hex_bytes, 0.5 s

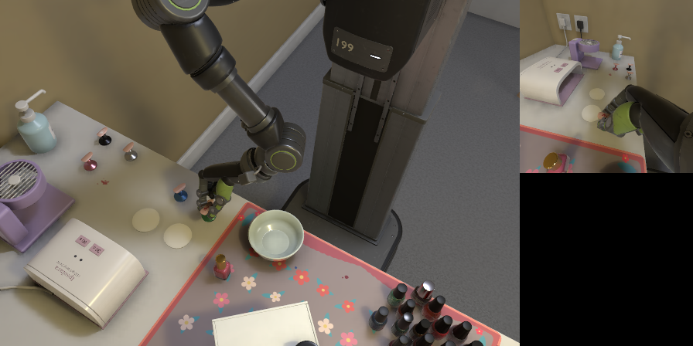R -100 790 486, -30 82 -48, -75 11 65, 2, tips 16 39 113, 19 64 112, 7 50 66, -12 46 60, -26 44 54. Camera 876, 0 81 59, 100 0 0

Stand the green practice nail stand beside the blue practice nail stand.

823D5F77474082F92DFF5800800800800800800800800800800800800800800800
